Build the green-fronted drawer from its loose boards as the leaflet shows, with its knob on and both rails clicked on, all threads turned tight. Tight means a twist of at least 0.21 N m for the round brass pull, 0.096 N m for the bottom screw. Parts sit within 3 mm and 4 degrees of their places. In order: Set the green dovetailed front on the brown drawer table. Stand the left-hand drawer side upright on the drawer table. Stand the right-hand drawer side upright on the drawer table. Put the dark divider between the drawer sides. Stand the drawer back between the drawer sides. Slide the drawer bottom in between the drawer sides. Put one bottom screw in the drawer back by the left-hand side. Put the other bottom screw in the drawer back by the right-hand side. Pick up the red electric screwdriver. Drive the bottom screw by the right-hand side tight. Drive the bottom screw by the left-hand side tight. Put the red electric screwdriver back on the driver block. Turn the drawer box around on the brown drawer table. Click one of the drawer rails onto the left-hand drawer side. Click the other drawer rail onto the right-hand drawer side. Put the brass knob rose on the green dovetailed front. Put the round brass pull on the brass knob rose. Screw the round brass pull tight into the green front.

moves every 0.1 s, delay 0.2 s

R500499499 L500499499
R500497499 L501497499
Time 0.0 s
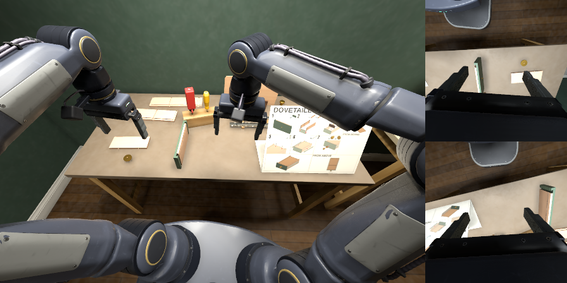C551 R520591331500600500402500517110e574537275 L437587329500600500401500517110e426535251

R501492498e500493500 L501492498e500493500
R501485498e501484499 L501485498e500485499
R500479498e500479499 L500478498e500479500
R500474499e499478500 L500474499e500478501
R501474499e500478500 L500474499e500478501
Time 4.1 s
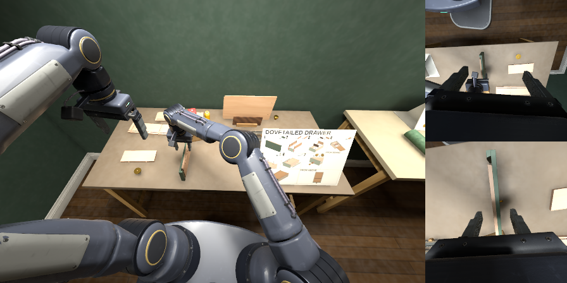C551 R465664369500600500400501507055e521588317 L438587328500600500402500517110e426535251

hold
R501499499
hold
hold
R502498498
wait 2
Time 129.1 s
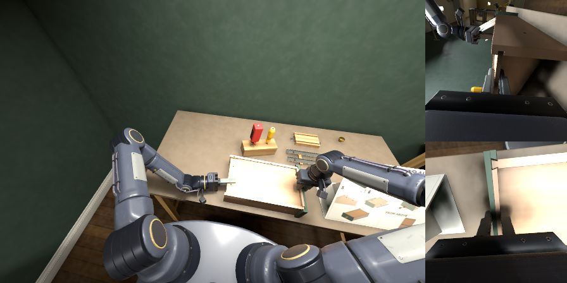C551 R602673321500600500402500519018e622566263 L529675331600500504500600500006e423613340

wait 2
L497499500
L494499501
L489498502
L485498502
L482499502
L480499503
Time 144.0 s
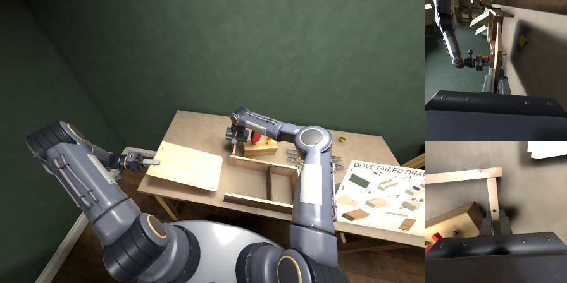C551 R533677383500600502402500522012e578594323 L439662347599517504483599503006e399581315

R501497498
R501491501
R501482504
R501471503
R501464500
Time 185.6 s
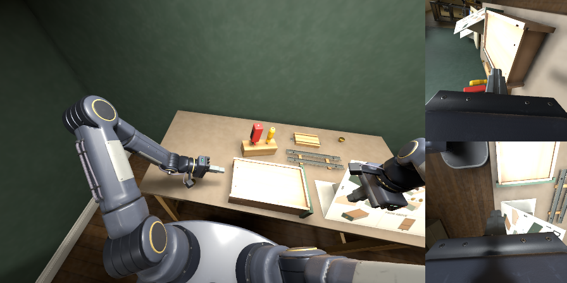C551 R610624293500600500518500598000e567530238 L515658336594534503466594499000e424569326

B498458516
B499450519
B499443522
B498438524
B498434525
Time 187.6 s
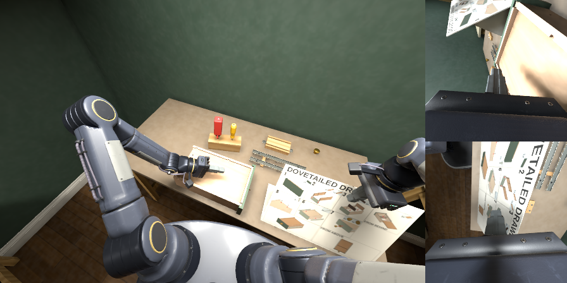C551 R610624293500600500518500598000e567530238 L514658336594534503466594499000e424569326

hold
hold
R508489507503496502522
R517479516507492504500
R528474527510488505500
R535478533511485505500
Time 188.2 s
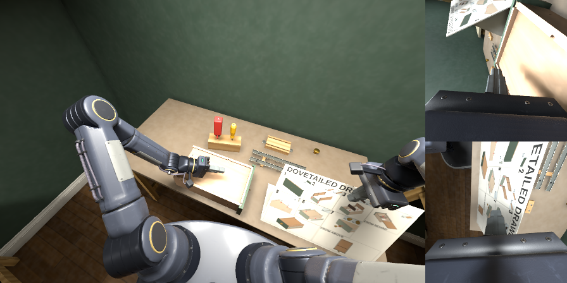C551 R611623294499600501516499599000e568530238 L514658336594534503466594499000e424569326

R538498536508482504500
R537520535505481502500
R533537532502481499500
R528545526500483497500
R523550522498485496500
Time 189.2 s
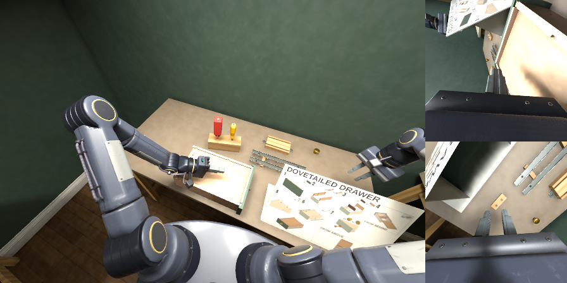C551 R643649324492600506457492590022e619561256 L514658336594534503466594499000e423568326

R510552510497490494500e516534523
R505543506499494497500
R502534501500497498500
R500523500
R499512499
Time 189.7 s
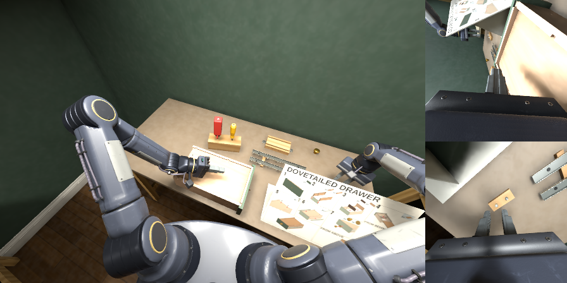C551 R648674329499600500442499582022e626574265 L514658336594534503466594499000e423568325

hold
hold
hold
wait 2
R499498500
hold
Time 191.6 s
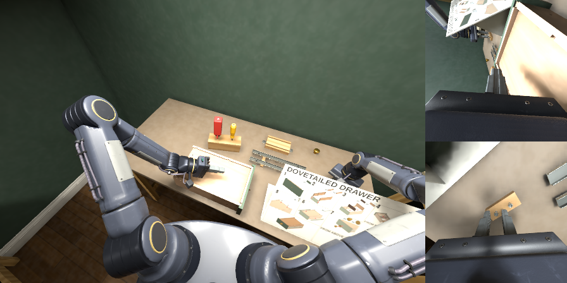C551 R649688330500600500442500581022e629582270 L514657336594534503466594499000e423568326

hold
hold
hold
hold
hold
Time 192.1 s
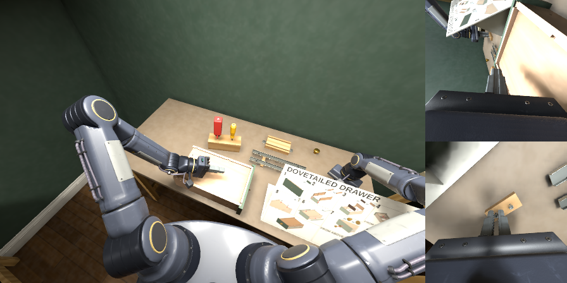C551 R649689330500600500442500581008e629583270 L514657336594534503466594499000e423568326

R499492499 L490492492
R498484500 L479484485
R493471501500501500500e495485495 L468476478
R485464505500502501500e492480496 L464472474
R466470513500504502500e489480504 L461470471
R447483520500505503500e487485513 L462470472
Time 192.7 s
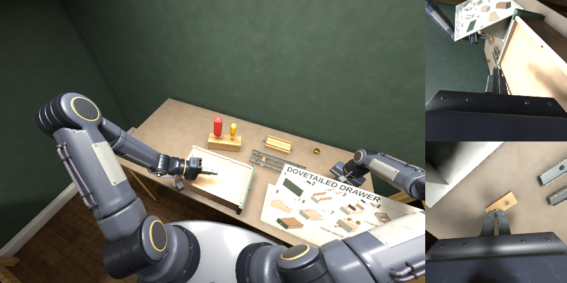C551 R647681330500600500442500582008e628579269 L505650329594534503466594499000e420561318

R440492523500506503500e487490519 L469476477
R437493524500507503500e486492521 L476481482
R437492523500506503500e485493522 L486489489
R439492521500506503500e484494522
R437492520500506502500e483494524
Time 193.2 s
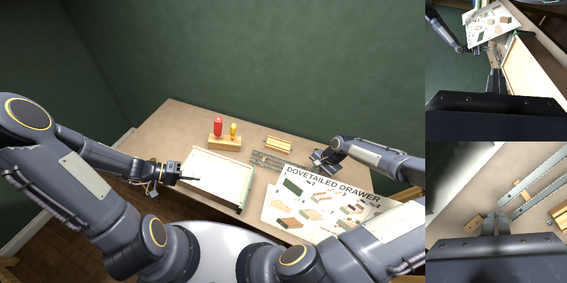C551 R620674342495600500451498587008e621571275 L489638318594534503466594499000e418545294

R437493518499506502500e481496525
R438492517499506502500e479497526
R437492517499506502500e477498527
R438491516499505501500e475498527
R437491515499505500500e473500527
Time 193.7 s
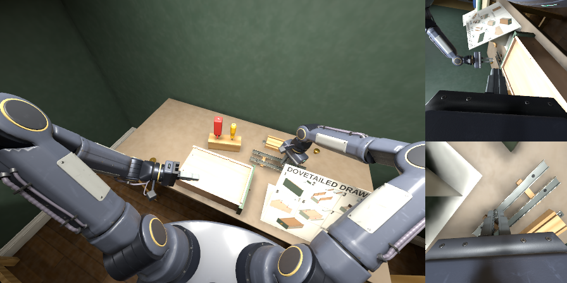C551 R586670352492600499462497592008e611568288 L488637317594534503466594499000e418544293

R437491514499505500500
R437492513499505500500
R436492512500505500500
R436491510500505500500e463502524
R436491509500505499500e461505523
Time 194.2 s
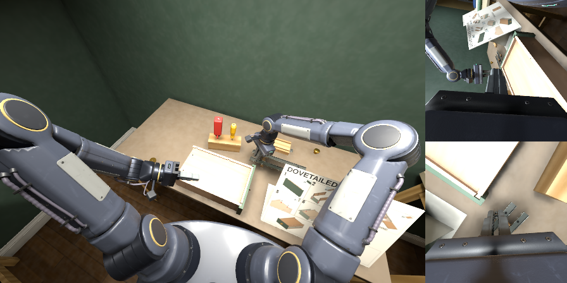C551 R553665360492600498470500596008e596568302 L488637317594534503466594499000e418544293

R437491508499505499500e458506522
R435491507500505498500e454506520
R438492506501504498500
R436492505501504498500
R437491504501505498500
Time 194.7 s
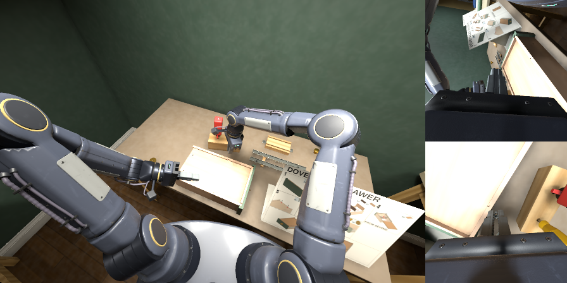C551 R519661365494600498479501598008e574570314 L489637317594534503466594499000e418544292

R436491503501505498500
R438493503501504498500e446517506
R444499502501504498500e449521504
R452506501502504498500e452522502
R472513501e472519502
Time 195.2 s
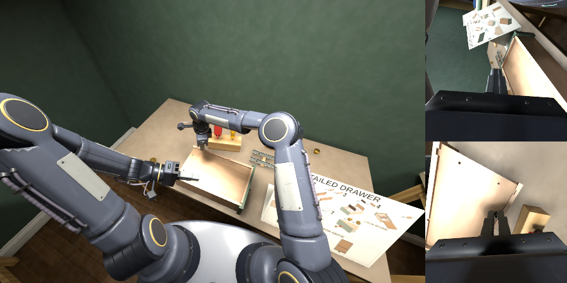C551 R483658368499600499488501599008e540577319 L489637317594534503466594499000e418544292

R490517500e489514503
R501512500e498507503
R502504499
hold
hold
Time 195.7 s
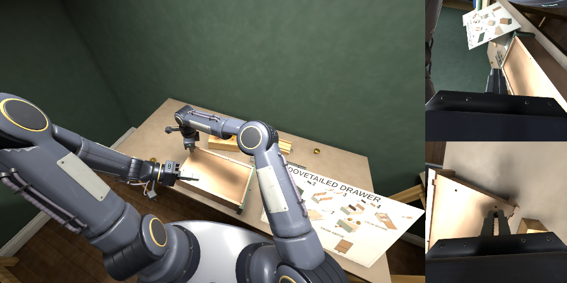C551 R475664368500600500490500600008e533583320 L489637317594534503466594499000e418544292

hold
hold
R502499498 L502499499
hold
R502500499
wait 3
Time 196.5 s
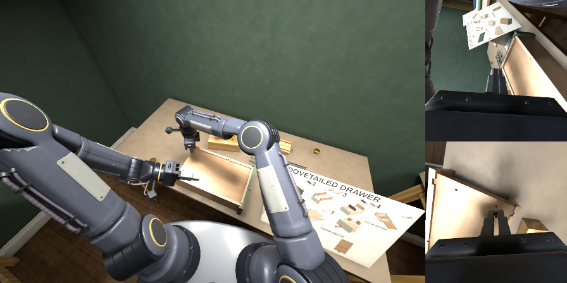C551 R476664368500600500490500600008e534583320 L489637317594534503466594499000e418544293

R500507498
R499515498
R499515499
R500509499500500500500
R501507499
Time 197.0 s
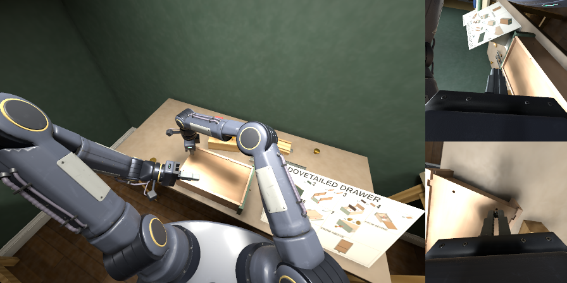C551 R475668368500600500490500600008e533584320 L489637317594534503466594499000e418544293

R501506499
R501505499
R501504499
R501503499
hold
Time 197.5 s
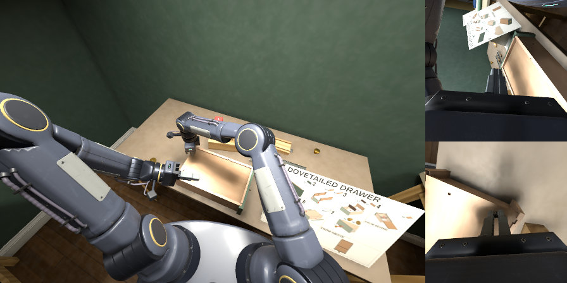C551 R475672368500600500490500600008e532586321 L489637317594534503466594499000e418544293

hold
R501500498500500500514
hold
hold
hold
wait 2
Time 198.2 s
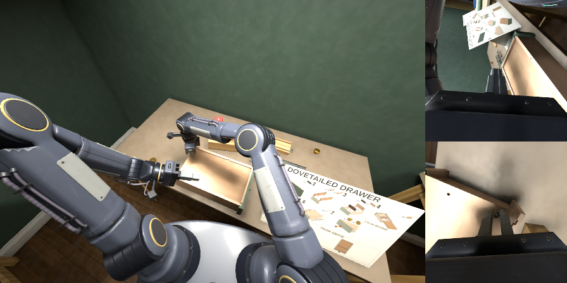C551 R475673368500600500490500600022e532587321 L489637317594534503466594499000e418544293

R500493499
R500484499
R501477499
R501475499
R501481499
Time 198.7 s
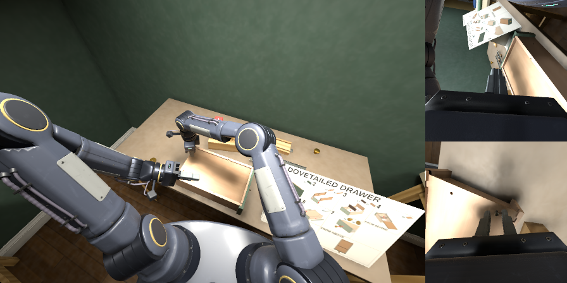C551 R475667368500600500490500600022e532584320 L489637317594534503466594499000e418544293

hold
R501498499
hold
hold
R515496496
R532493492e531483500
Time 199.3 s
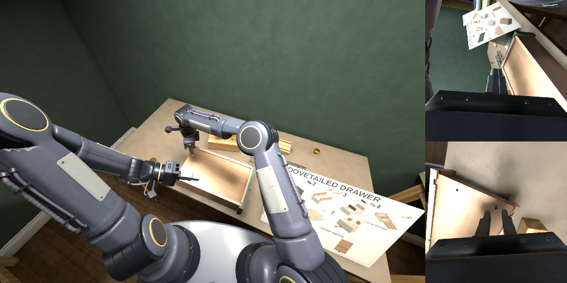C551 R475663368500600500490500600022e533582319 L489637317594534503466594499000e418544293

R548489490e545476498
R556488488e549474493
R560487487e550473489
R560489486e549477485
R561491486
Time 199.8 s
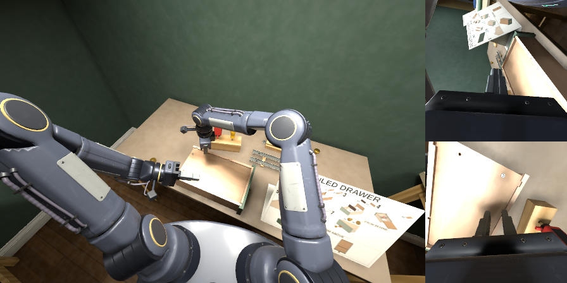C551 R496658364500600501490499600022e549572318 L489637317594534503466594499000e418544293

R562494486
R561496487
R562498487e541488478
R560499486499500500500e539492478
R560500487e536493476
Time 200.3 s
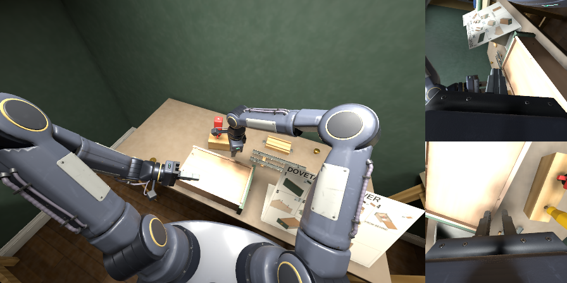C551 R529655357500600501490500600022e574560307 L489637317594534503466594499000e418544292

R562501487e533493475
R561502486e529494474
R561502486e527496474
R560503487e525498475
R560503487e523499477
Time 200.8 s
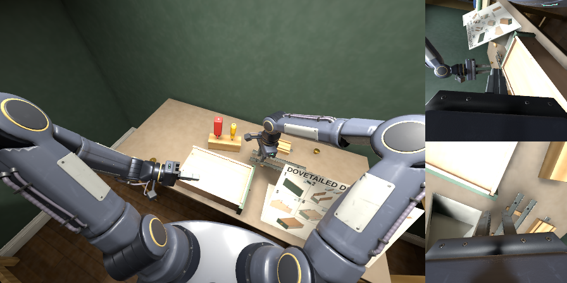C551 R561656350500600500490500600022e592556294 L489637317594534503466594499000e418544293

R561504486
R561505487
R560507487
R560508487
R560510486e520510485
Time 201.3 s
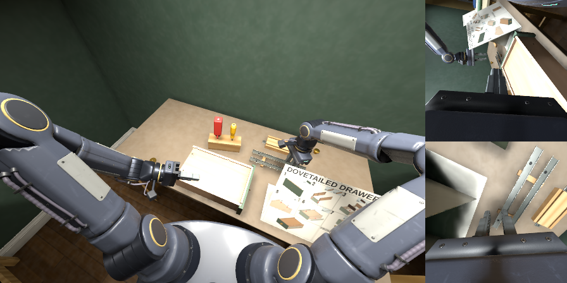C551 R593659344500600500490500600022e604556281 L489637318594534503466594499000e418544293

R559512487e520514488
R559514487e519516490
R558516487e519518493
R556518487
R546524490 L500500499
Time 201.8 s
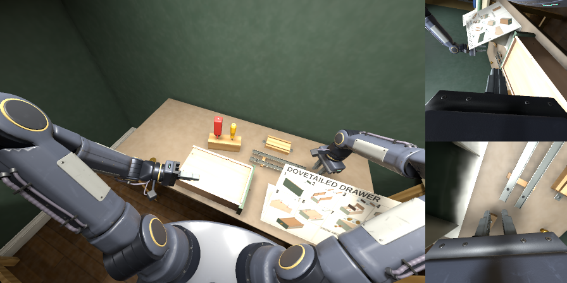C551 R625665337500600500490500600022e614561274 L489637318594534503466594499000e418544293

R530528493
R515527496
R505521498
R499511500
hold
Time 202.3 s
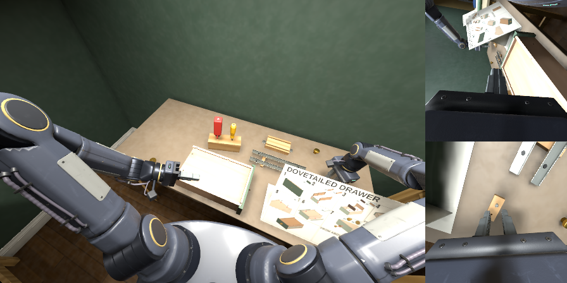C551 R642678333499600499490500600022e622572274 L489638318594534503466594499000e418545293

hold
R499499499
hold
hold
R498499499
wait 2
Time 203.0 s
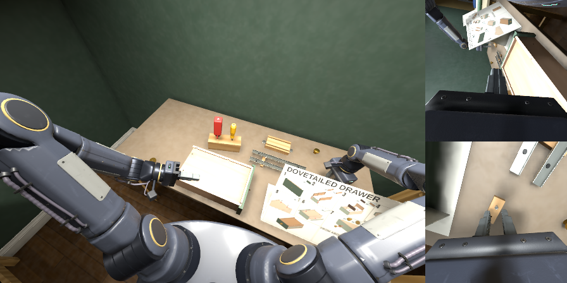C551 R642680333500600500490500600022e623574275 L489638318594534503466594499000e418545293

R499499500
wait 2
R499507499
R499514499
R499516499
R499512499
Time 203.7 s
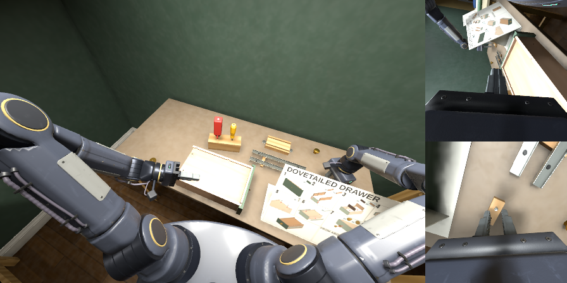C551 R641683334500600500490500600022e623574275 L489638318594534503466594499000e418544293

R499511499e504509501
R500510499500500500478
R500506499
hold
hold
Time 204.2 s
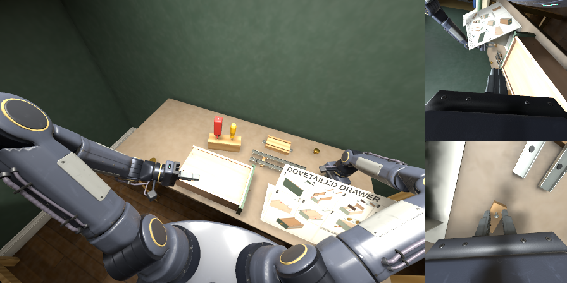C551 R641689333500600499490501600022e624579277 L489637317594534503466594499000e418544293

hold
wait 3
R499492499 L490499492
R499484500 L479499485
R496472501500499500500 L469500478
R489463504500498500500 L464500474
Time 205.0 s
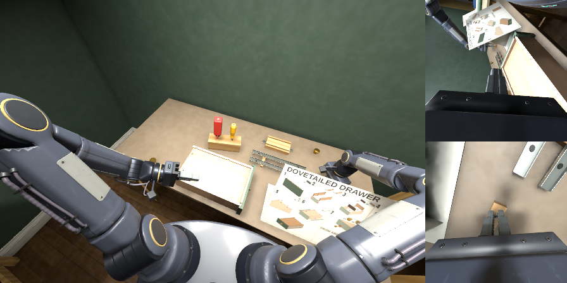C551 R641688333500600499490501600008e624578276 L487637316594534503466594499000e417544292

R474462513500495500500 L461500472
R458467521500493500500e485482507 L462500472
R449472526500491500500e484486512 L468500476
R449474525500490500500e483488514 L477499482
R447476524500490500500e483490515 L487500490
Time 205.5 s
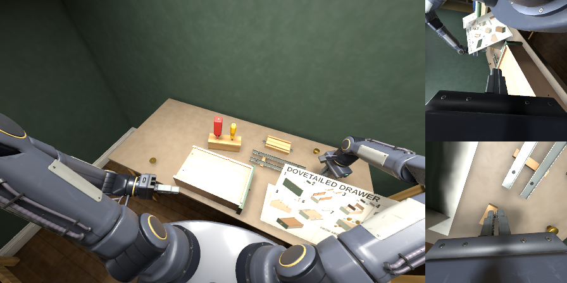C551 R631672339500600500484500599008e618568276 L469637304594534503466594499000e416542283

R444477522500490500500 L495500495
R443481519500490500500
R440483516500490501500
R440486512500490501500
R439488510500490500500e483498517
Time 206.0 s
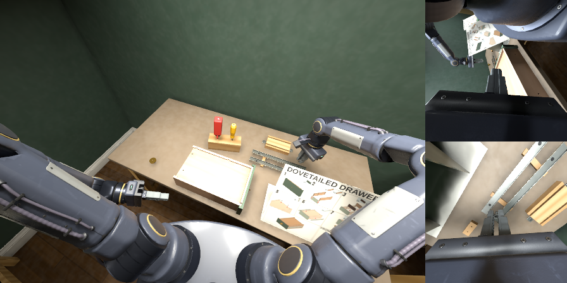C551 R602659352501600500466500594008e609562284 L463637299594534503466594499000e415541281

R437490508500489500500
R438491506500489500500
R436492505500489501500
R436493504500489501500e476503522
R438494503500489501500e475505522
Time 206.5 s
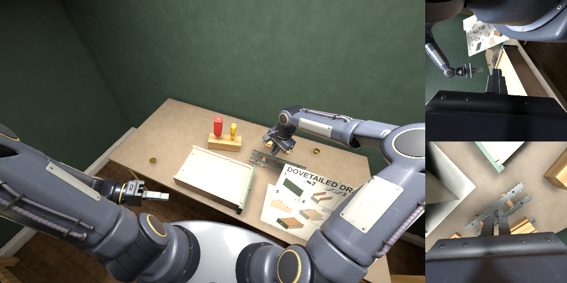C551 R566653358501600500446501584008e595560296 L463637299594534503466594499000e416541281

R439495503501490500500e472505522
R438496501501490500500e469506522
R436496499500489500500e466507522
R437497497500489501500e464508520
R436499495500489501500e461509518
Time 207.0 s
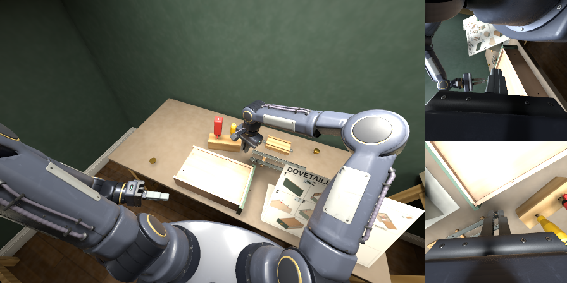C551 R536651359500600500433500574008e584562305 L463637299594534503466594499000e416541281

R437501492501490500500e459509516
R439502490501490500500e459510514
R438504486500490501500e457511512
R440506483500490501500e457512509
R440507480501490501500e455512506 L501499499
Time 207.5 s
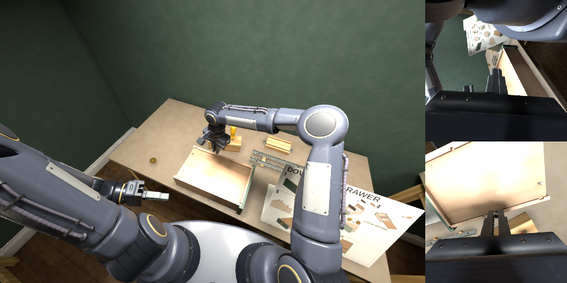C551 R502651357501600500419500559008e563566314 L463637299594534503466594499000e416541281

R443509480501491500500e455514504
R448514481500492500500
R458520485500493501500
R476522491
R493519496
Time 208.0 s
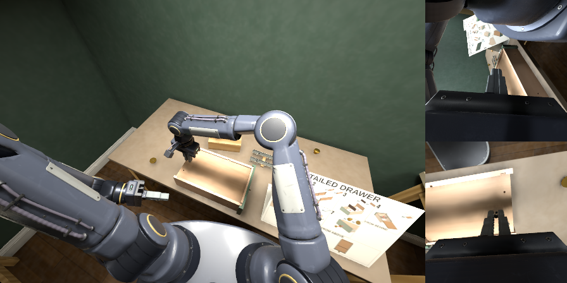C551 R472656348501600500411501545008e540574317 L463637299594534503466594499000e416541281

R501511498500499500500
R501504499
hold
hold
hold
